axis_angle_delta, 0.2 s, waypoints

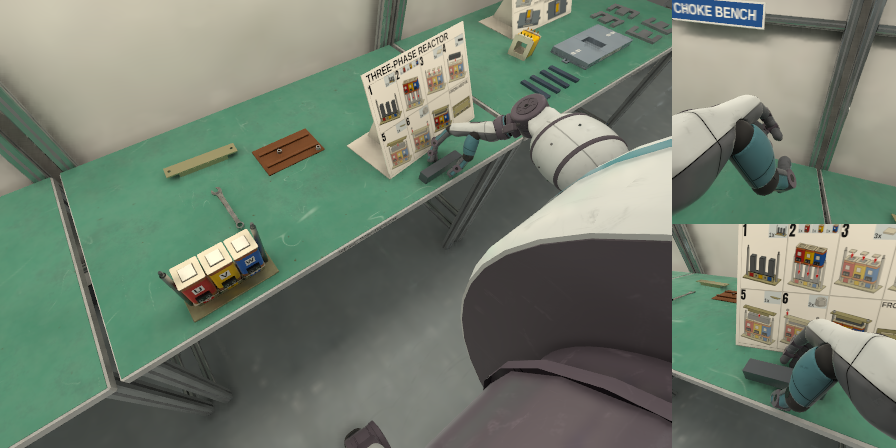R 503 -700 788, -1 50 -87, 100 3 0, 52, tips 21 22 154, 29 94 155, 6 95 154. L 758 480 1144, 52 -52 -67, -84 -43 -32, 18, tips 24 -31 134, 25 -86 135, 8 -54 93. Base. Camera 126 -41 1502, 45 -32 -83, -58 -82 0

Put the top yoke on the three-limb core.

right position: 0.0 0.1 -0.2; rotation: -0.70 -0.49 -0.52 0.1; gripper: 5.2; thumb: 0.0 0.2 0.0; index: 0.0 -0.2 0.0; middle: 0.0 0.0 0.0
left rotation: 0.52 0.68 -0.52 0.1; gripper: 1.8; thumb: 0.0 0.1 0.0; index: 0.0 0.0 0.0; middle: 0.0 0.0 0.0
base: 0.0 0.0 0.0
